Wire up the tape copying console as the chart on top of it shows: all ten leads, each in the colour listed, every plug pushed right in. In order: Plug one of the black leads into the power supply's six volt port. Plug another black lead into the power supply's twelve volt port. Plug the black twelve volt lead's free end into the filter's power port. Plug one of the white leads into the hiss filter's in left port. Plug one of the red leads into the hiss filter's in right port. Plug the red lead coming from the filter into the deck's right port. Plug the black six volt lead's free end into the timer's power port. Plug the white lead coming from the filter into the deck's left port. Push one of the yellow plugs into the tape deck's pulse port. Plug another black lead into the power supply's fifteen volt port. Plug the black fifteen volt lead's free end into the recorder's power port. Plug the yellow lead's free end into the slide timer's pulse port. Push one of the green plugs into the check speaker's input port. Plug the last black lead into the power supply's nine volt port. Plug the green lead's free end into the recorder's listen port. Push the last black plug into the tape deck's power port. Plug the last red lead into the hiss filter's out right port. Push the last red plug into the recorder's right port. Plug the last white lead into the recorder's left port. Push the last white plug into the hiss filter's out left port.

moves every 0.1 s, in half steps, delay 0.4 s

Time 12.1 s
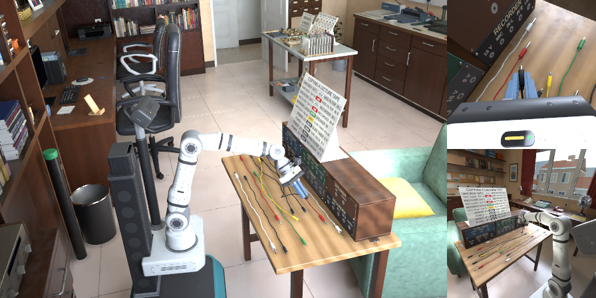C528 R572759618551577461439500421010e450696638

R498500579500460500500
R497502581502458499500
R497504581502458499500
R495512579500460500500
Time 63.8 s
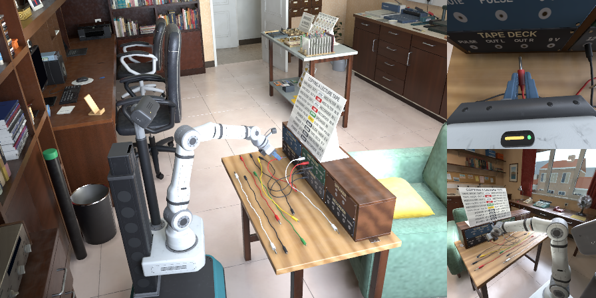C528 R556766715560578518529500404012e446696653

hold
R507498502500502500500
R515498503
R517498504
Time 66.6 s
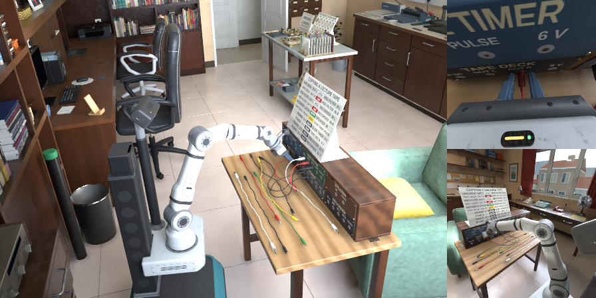C528 R572770718561578515523500403026e459701660

R452468508500468500500
R463482515500462500500
R475492520500460500500
R480496519502460499500
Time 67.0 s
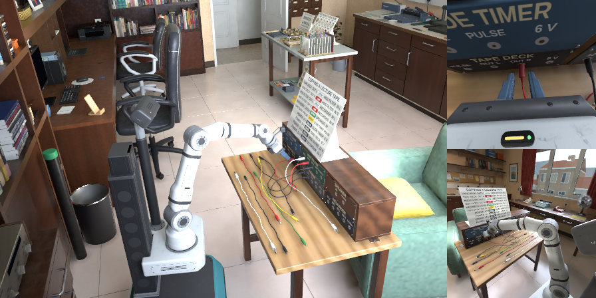C528 R565764717561578516526500403026e453698657

R483498520501460502500
R484500518501460502500
R484500521500460500500
R484500521502460499500
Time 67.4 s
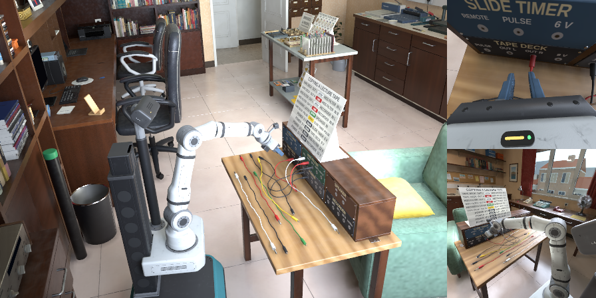C528 R557760719555578531549500413026e447696652

R483498520500460500500
R481500518500460500500
R481500518500460500500
R481500518502460499500
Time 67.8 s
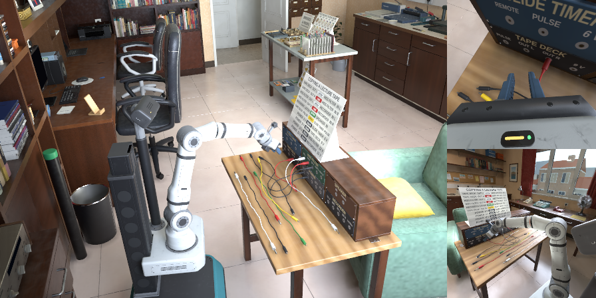C528 R553760723544577546571501430026e448696651

R481500518500462500500
R480498517500462500500
R483500517500460500500
R482500515502460499500
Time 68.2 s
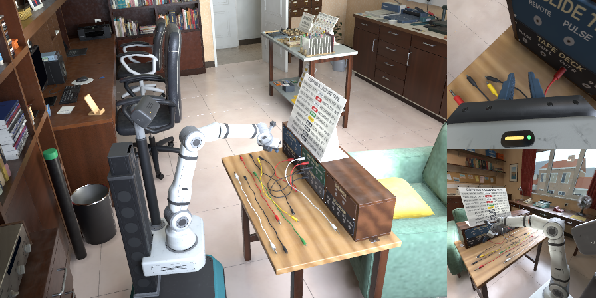C528 R550760727529577556588501453026e451697652

R482500515500460500500
R482498515500460500500
R482500515500460500500
R480500514500462500500
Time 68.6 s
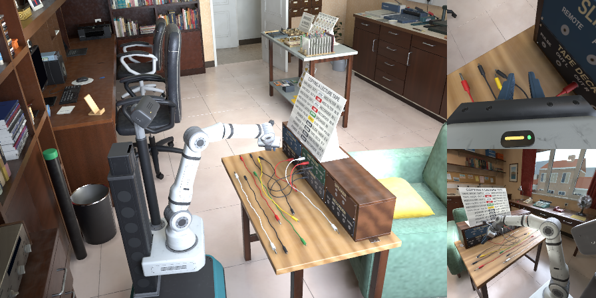C528 R546759731513577562598501479026e455698653

R480500514500462500500
R480500514500460500500
R482502512501460502500
R482502512501462502500
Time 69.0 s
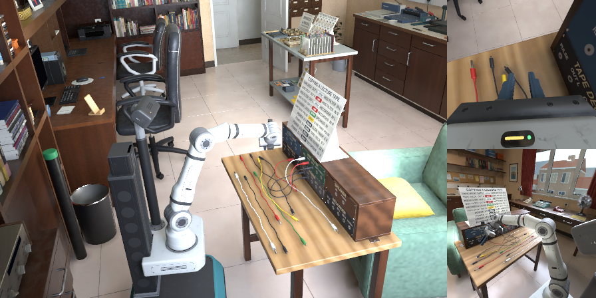C528 R542759734495577564600500507026e462701656

R482508512500462500500
R482516510502464499500
R486522509500472500500
R489522506500482500500
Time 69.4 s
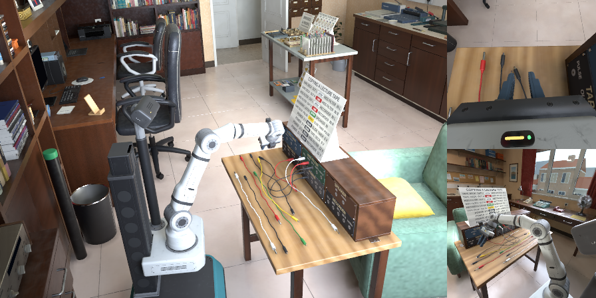C528 R538759737477577560594500535026e468705660

R493514504500490500500
hold
hold
hold
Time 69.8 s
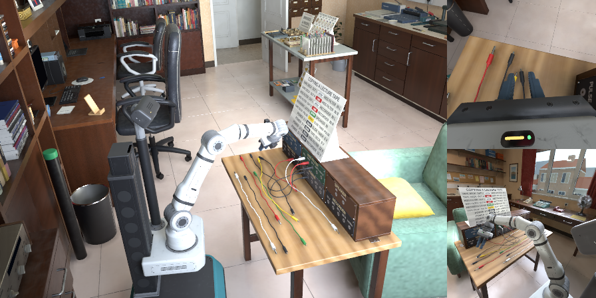C528 R535762739464576553583500556026e474709664

R499518506500502500492
R496538514
R494552515
R496554511
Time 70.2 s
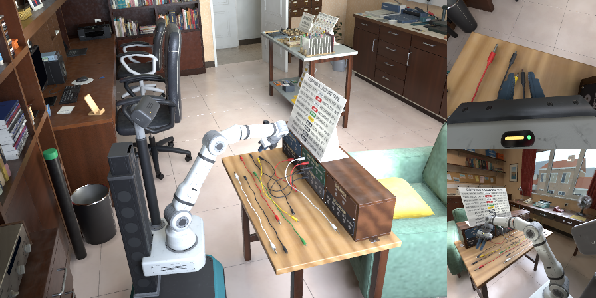C528 R534764739461576551580500560026e475710665

R498546507
R500534503
R500516500
hold
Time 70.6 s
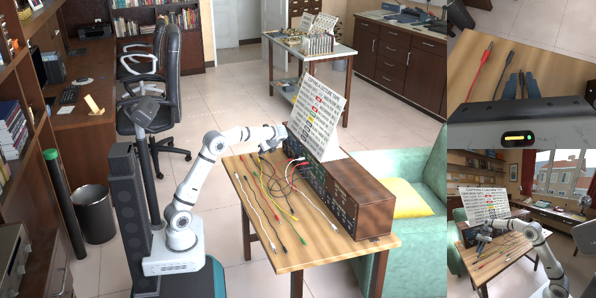C528 R533772741461576552580500560018e475711666

hold
R499500498500500500482
hold
R500500500
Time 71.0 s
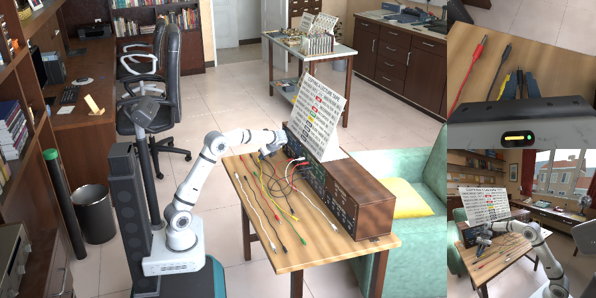C528 R533778742462576552580500559018e476712667

hold
hold
hold
hold
